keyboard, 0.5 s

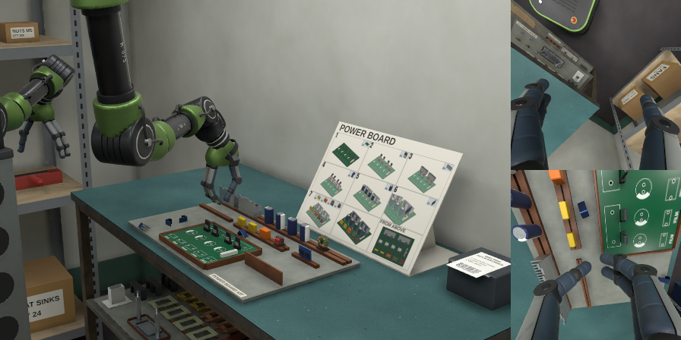R -87 557 1667, -2 100 -2, -84 -3 -54, 12, tips 0 -15 145, 12 14 146, -12 15 147. L -603 479 1853, 0 100 0, -94 0 35, 126, tips 0 75 145, 12 -74 147, -12 -74 147. Base. Camera 654, 0 28 96, 100 0 0

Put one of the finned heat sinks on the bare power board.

R> d44 f5 w62 i1 q2 l1
